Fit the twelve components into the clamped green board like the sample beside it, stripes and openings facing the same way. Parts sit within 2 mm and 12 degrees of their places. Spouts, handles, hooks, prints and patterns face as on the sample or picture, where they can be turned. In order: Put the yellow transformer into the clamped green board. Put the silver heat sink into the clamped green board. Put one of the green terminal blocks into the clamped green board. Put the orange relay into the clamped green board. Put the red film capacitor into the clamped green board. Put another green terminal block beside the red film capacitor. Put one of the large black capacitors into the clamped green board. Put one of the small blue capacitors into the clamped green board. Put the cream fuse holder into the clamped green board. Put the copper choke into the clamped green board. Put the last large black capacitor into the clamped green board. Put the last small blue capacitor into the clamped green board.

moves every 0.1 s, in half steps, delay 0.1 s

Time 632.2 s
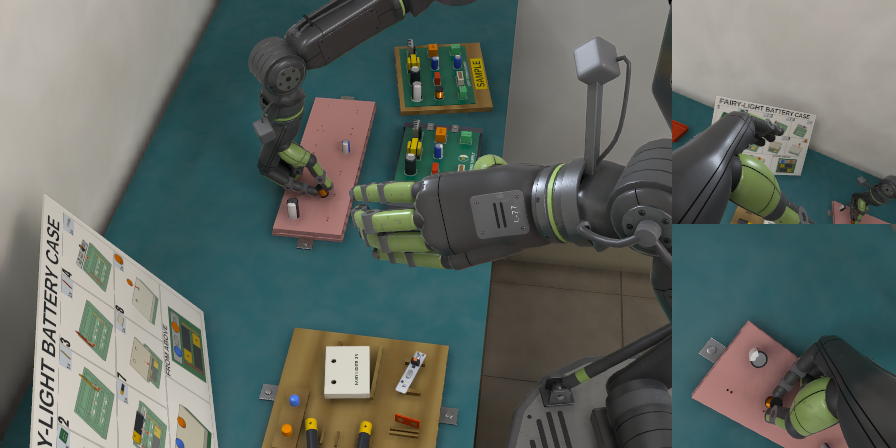C545 R477745521560579488422561514008t515522626i518545622m506545563r490543556l478541551e533673556 L513636404472555579594500534096t515512623i521394624m504394625r487393622l472396602e588673355

R474496512
Ri506475482
R474496512
Rt506553476
hold
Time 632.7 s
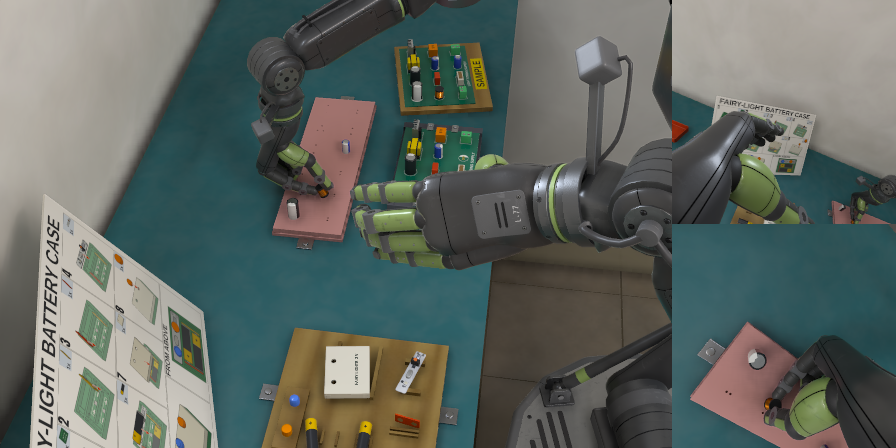C545 R477746521560579488422561514009t515520626i518543621m506545563r490543556l478541551e533674556 L513636404472554579594500534096t515512623i521394624m504394625r487393622l472396602e588673355

hold
R474496512
hold
R472496514
hold
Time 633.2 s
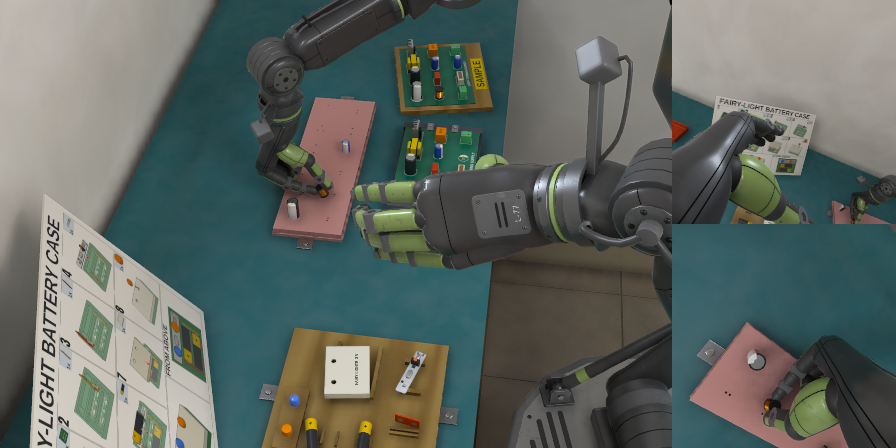C545 R477746521560579488422561514009t515520626i518542621m506545563r490543556l478541551e533674555 L513636404472554579594500534096t515512623i521394624m504394625r487393622l472396602e588673355

R472496514
hold
Ri505479484
hold
